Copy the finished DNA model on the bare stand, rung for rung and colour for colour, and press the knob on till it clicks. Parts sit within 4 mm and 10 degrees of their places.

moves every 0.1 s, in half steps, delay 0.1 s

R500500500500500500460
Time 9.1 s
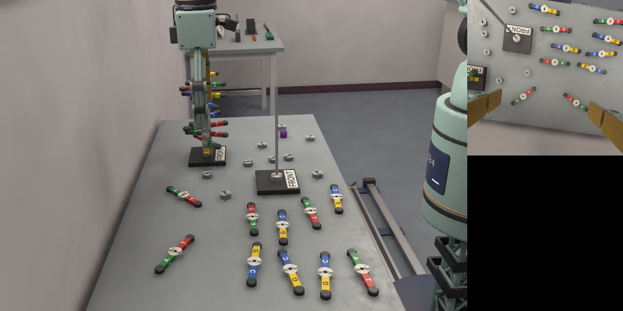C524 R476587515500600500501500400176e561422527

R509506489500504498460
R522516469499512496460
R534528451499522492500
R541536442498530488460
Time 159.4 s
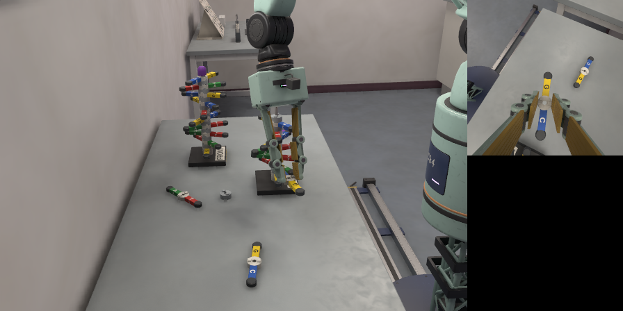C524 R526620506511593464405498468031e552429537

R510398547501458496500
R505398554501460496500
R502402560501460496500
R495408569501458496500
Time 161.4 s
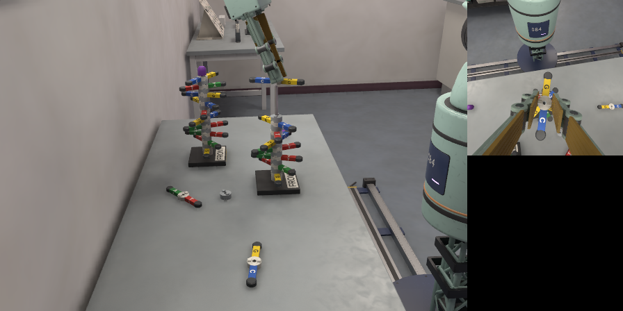C524 R523574554535593488468500405031e576413551

R500512500
R500510500
R500510500
R500510500
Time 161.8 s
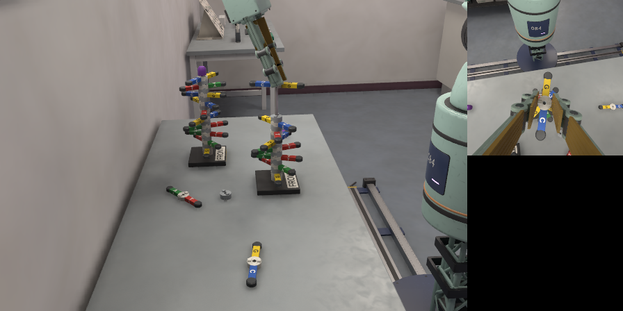C524 R523577554535593488468500405031e574414552

hold
R500502500
hold
hold
R500524500
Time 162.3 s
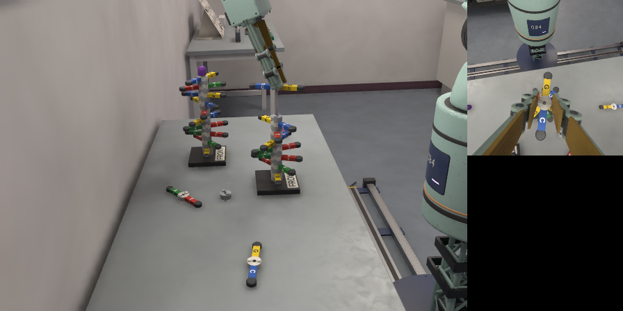C524 R523578554535593488468500405031e574414552

R500548500
R500564500
R500562500
R500556500
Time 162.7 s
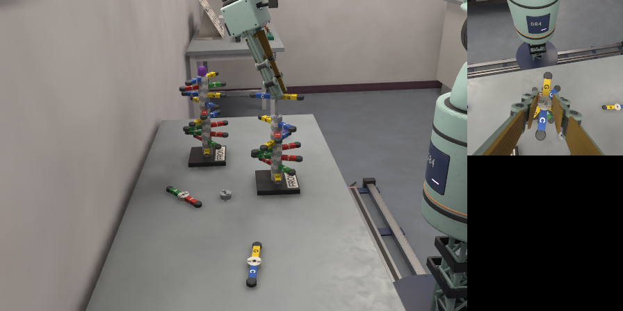C524 R523586554536592488468500405031e568418553

R500546500
R500532500
R500522500
R500510500
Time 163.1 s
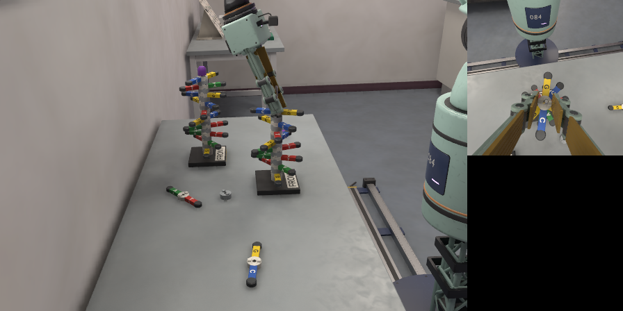C524 R523596554536593488468500405031e561422554

hold
hold
R500500500
hold
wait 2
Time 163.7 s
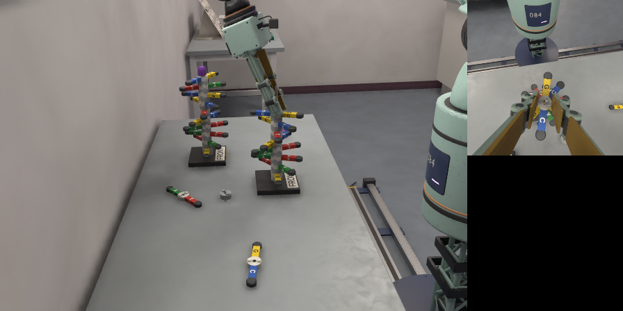C524 R523597554535593488468500405031e561423554

R500500500500500500519
hold
hold
hold
hold
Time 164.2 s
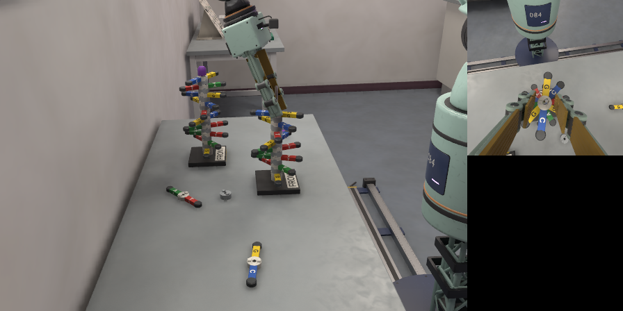C524 R523597554535593488468500405050e561423554

hold
R492492501
R476474505
R455458508
R436454504
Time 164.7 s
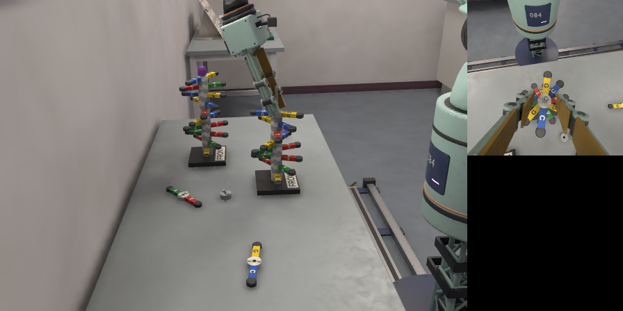C524 R521595554535593488468500405050e561422554

R425466496500502502500
R423486484500504502500
R424510476501506504500
R425540466501506508500
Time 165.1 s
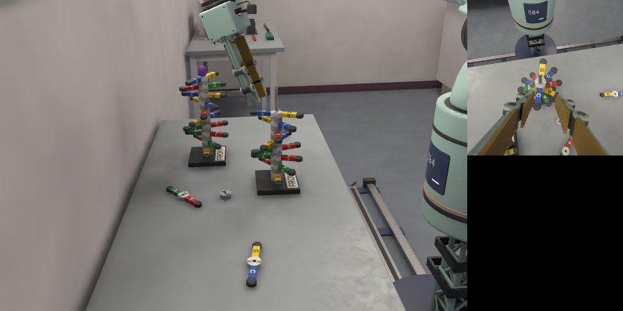C524 R507587554534593488467500406050e559424553

R430566459503506510500
R440586460504508512500
R451598466504508514500
R466606474504508518500
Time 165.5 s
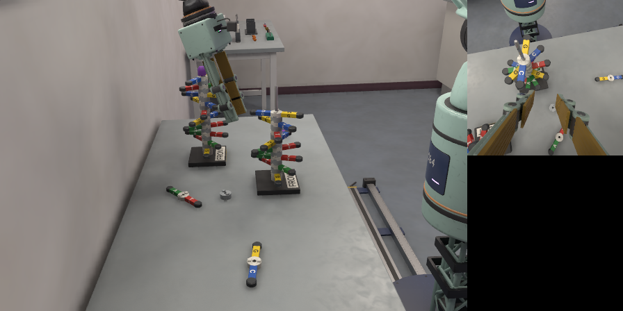C524 R493599546531595489463501407050e548433549

R475610479504510518500
R483614482504510516500
R488610483504508514500
R493602481501506510500
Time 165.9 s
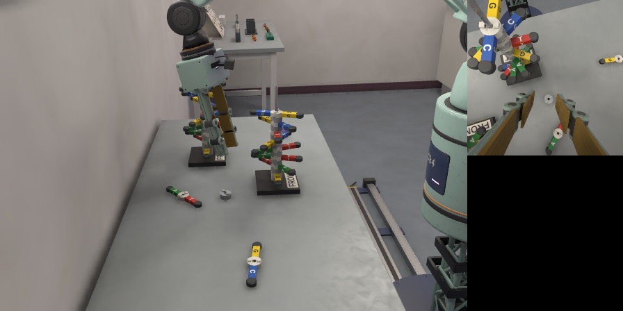C524 R487621542522597491457501410050e537443546

R496586484501506508500
R497566490
R499544494
hold
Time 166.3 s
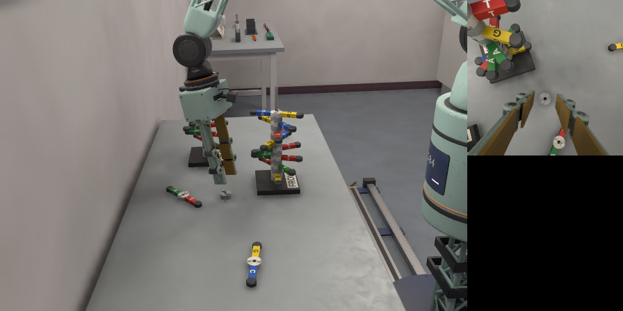C524 R486639539518598491454500411050e528453544

R502506498
hold
hold
R498522500
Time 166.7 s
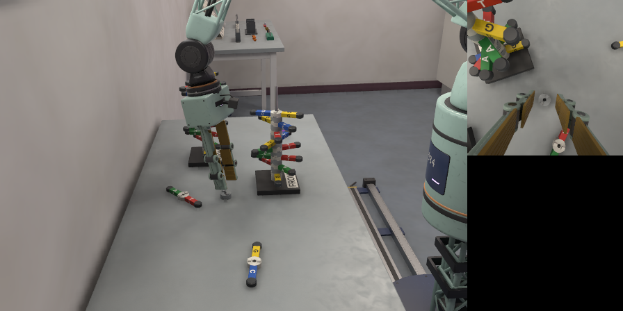C524 R486642538517598491454500411050e527455544

R500542500
R500550500
R502536500
R500516500
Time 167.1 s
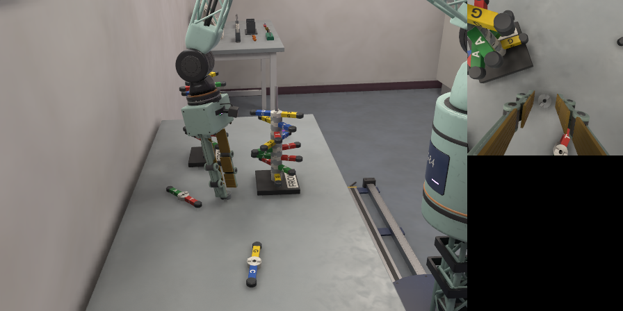C524 R486648538518598491454500411050e524460544

hold
R500500500
hold
hold
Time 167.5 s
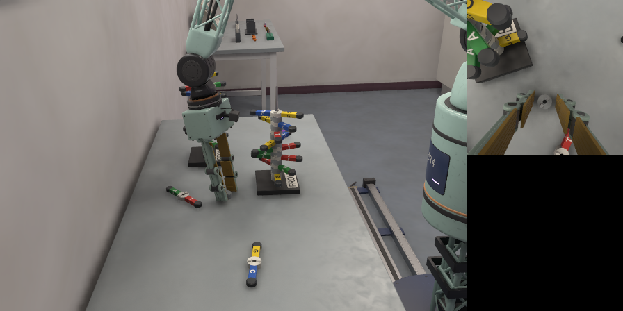C524 R486650538517598491454500411050e522461544

hold
R500500500500502500470
hold
hold
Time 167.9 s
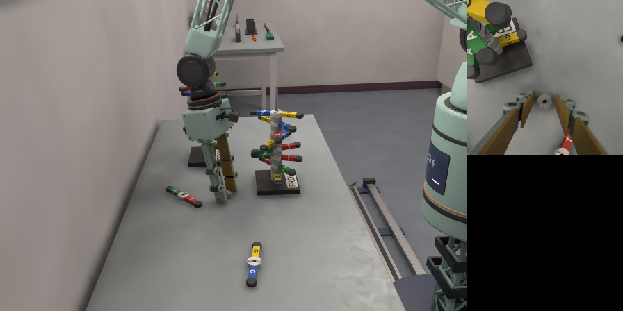C524 R486651538517598491453500412050e522461544

hold
hold
hold
hold
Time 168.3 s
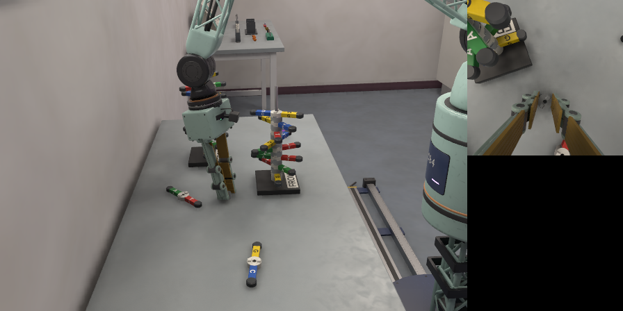C524 R486651538517598491453500412029e522461544

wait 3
R506474503
R513444504
R519412508500502502500
R521398507500504500500
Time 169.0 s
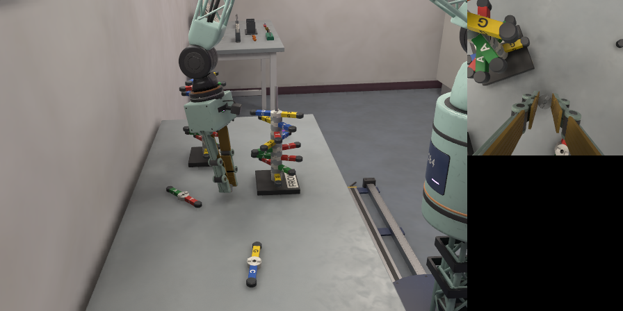C524 R487643539516598491453499412029e526457545

R525390509499504496500
R525386509499504496500
R523388509
R521386509499502496500
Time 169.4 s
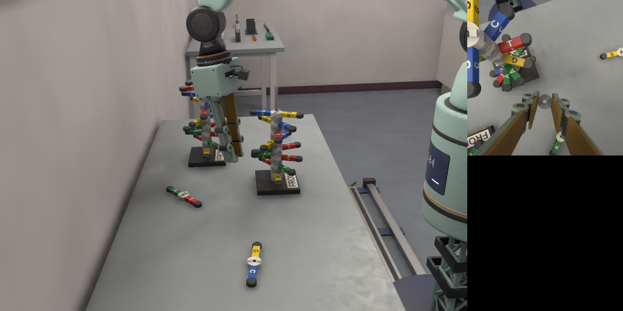C524 R493621541515598490450499413029e541439545

R521388509
R525388509501502496500
R530390512501502496500
R537392517499504496500
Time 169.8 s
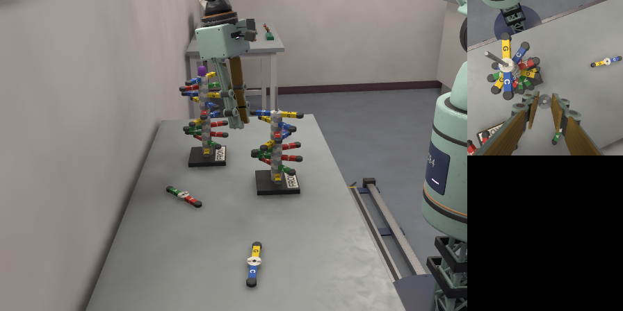C524 R497597543514599491449499414029e558424546

R552402523499508496500
R566414529499512496500
R581432536499516496500
R588452539499520496500
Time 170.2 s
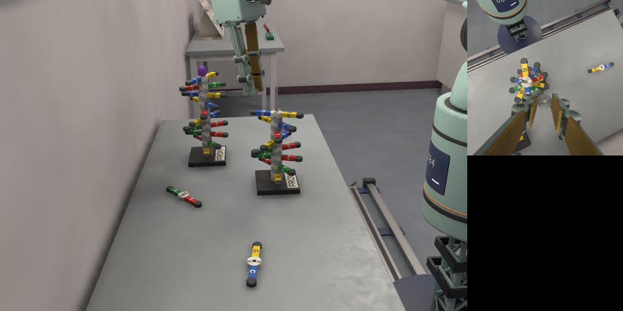C524 R509578548514599489444499417029e577412547

R573476533499518496500
R549494522501512494500
R526506511
R509508505
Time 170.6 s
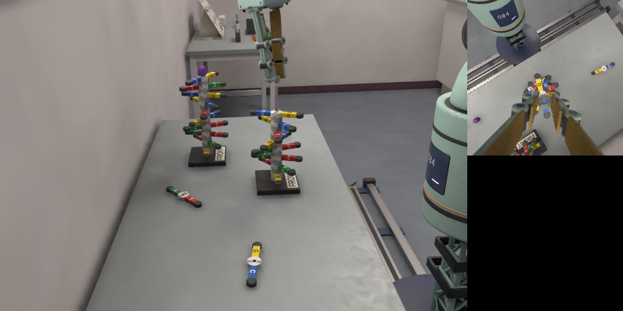C524 R522574554513598487435499424029e591405550

R502506502500500498500
hold
R500500500
hold
